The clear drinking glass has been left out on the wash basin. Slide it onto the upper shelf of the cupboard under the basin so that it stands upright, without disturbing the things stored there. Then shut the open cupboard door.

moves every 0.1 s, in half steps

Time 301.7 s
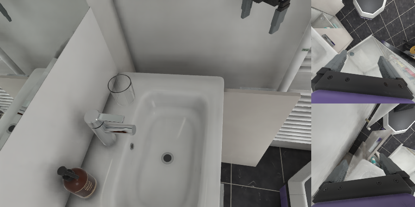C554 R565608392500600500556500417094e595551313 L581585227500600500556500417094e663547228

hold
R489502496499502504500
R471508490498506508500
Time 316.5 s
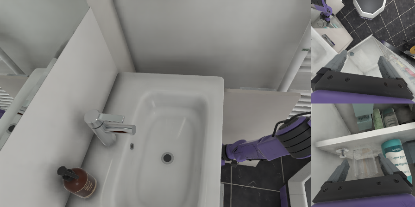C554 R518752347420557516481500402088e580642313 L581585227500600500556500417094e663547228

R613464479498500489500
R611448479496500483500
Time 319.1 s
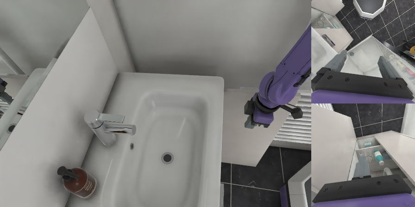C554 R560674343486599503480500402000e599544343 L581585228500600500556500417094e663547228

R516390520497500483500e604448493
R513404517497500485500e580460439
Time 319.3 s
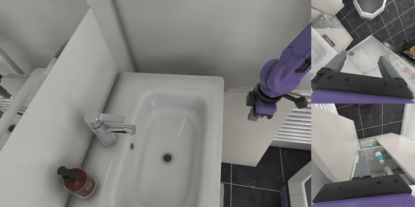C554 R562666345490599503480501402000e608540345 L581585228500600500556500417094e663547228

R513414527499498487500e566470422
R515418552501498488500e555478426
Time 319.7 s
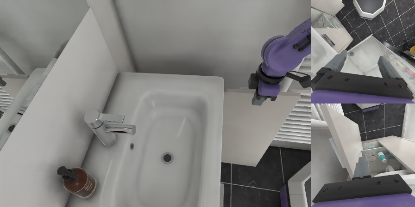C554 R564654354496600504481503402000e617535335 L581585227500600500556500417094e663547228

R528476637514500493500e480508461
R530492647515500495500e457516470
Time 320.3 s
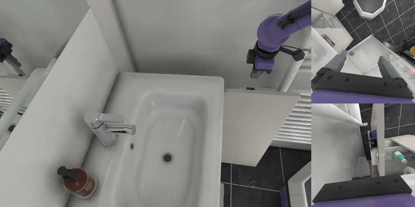C554 R570658382499599513481513403000e607539332 L581585227500600500556500417094e663547228

R508592530506500499500e430538549
R505584515
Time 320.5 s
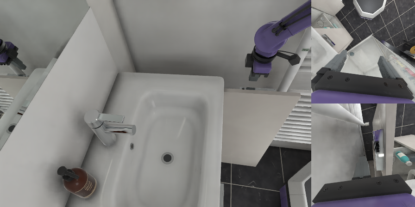C554 R570665384500599515481514403000e602542335 L581585228500600500556500417094e663547228

R503562507
hold
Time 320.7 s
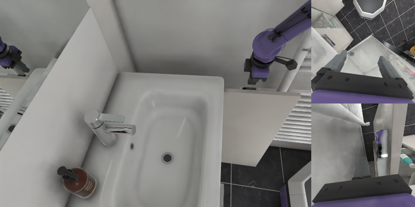C554 R571670385500599515481515403000e598545339 L581585228500600500556500417094e663547228

hold
hold
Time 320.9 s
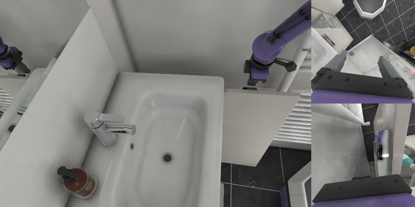C554 R571671385500599516481515403000e597545340 L581585227500600500556500417094e663547228

hold
hold
R499500485
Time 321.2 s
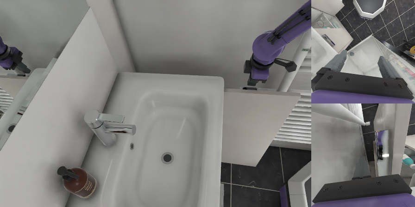C554 R571671385500599516481515403000e597545340 L581585227500600500556500417094e663547228

R497500467500500502500
R498500442499500506500
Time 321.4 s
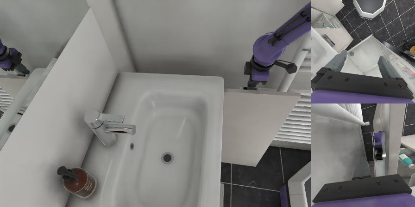C554 R570671382499599516481515403000e597545339 L581585228500600500556500417094e663547228

R498500422496500507500
R498500405494498511500
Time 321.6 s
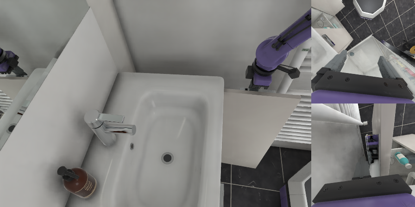C554 R570671377497599515480514403000e598544336 L581585228500600500556500417094e663547228

R490500392493498513500
R481498390493498513500
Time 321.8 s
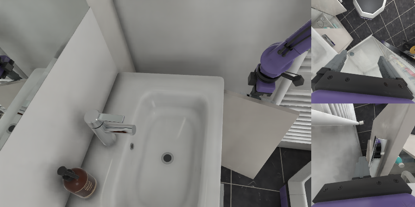C554 R569671368493599513481512403000e601543334 L581585228500600500556500417094e663547228

R468500391493498515500
R457500397491498512500
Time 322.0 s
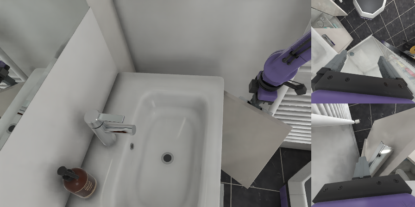C554 R567671360490599512481510402000e602542331 L581585227500600500556500417094e663547228

R445500404493498513500
R438498417493498513500
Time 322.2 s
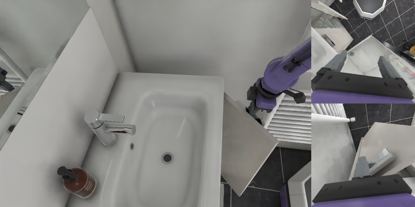C554 R563671353486599510481507402000e603542328 L581585228500600500556500417094e663547228

R435498429494500511500
R436498444494500511500
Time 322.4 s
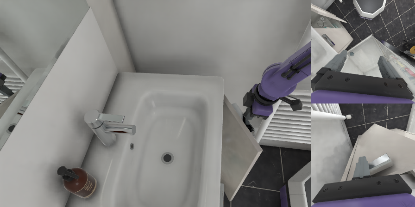C554 R558671347484598509480505402000e602543326 L581585227500600500556500417094e663547228

R436498454494500509500
R437498462494500509500
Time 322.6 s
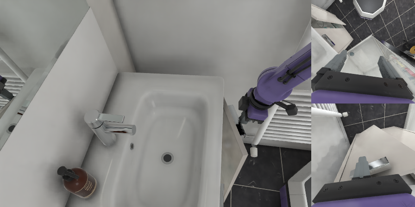C554 R553671344481598507480504402000e601543324 L581585228500600500556500417094e663547228

R435498468494500509500
R442500473496500507500
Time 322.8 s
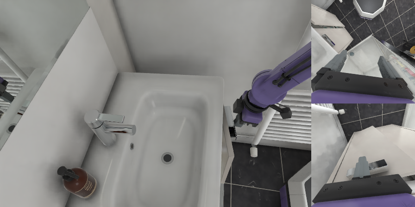C554 R548671342479598506480502402000e600544324 L581585228500600500556500417094e663547228

R451500479496500507500
R468500487
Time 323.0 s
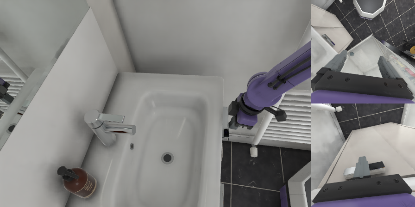C554 R544671340478597505480501402000e598546323 L581585227500600500556500417094e663547228

hold
hold
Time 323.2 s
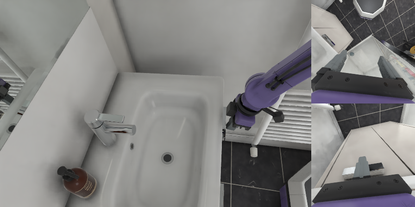C554 R543671339477597505480500402000e598546323 L581585227500600500556500417094e663547228

hold
hold
R511490498500498500528
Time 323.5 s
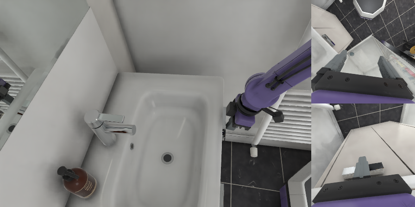C554 R543671339477597505480500402000e597546324 L581585227500600500556500417094e663547228

R524476495500498498540
R542454493499500494540
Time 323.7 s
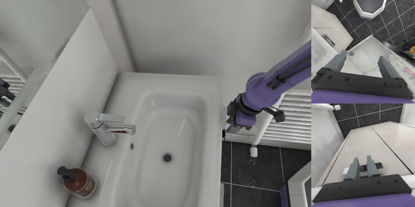C554 R544670339477597505481500402039e599545323 L581585227500600500556500417094e663547228

R555434489498500489540e577468457
R555418489496500483537e586470451
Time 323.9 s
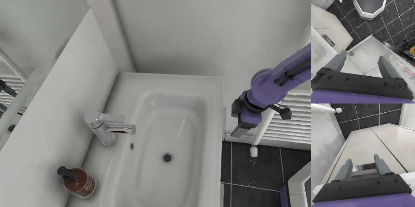C554 R547665338479598504481500402079e604542321 L581585228500600500556500417094e663547228

R551414490495500476515e581476454
R540424492495500476500
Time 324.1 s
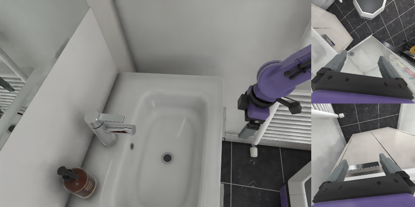C554 R552659338484599503481500402094e611540317 L581585227500600500556500417094e663547228

R530440494496500479500
R519462498
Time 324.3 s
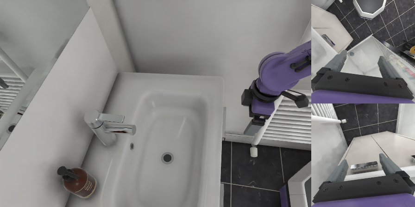C554 R554653337489599502481500402094e615539315 L581585227500600500556500417094e663547228

hold
hold
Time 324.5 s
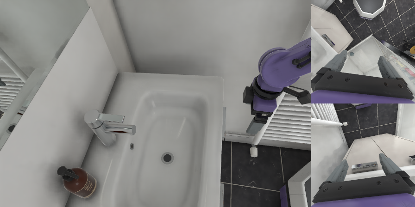C554 R555651337492600501481500402094e617539314 L581585227500600500556500417094e663547228

hold
hold
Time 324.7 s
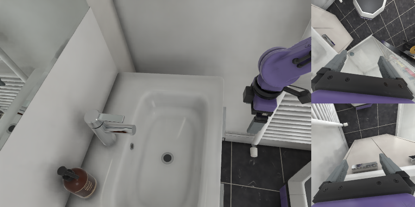C554 R556651337493600501481500402094e617539314 L581585227500600500556500417094e663547228

hold
hold
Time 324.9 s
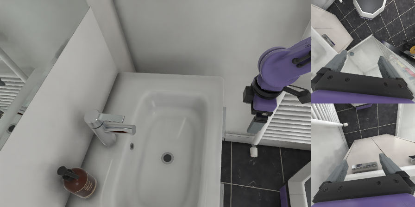C554 R556651337493600501481500402094e617539314 L581585227500600500556500417094e663547228

hold
hold
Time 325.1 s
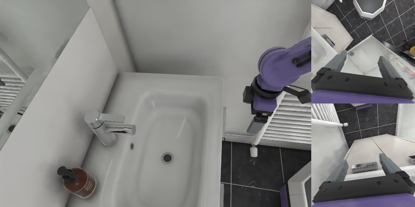C554 R556651337493600501481500402094e617539314 L581585227500600500556500417094e663547228

hold
hold
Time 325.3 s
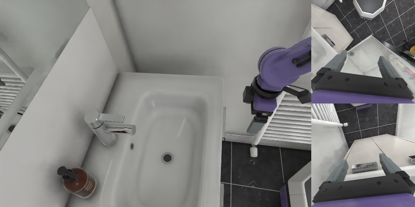C554 R556651337493600501481500402094e617539314 L581585227500600500556500417094e663547228

done
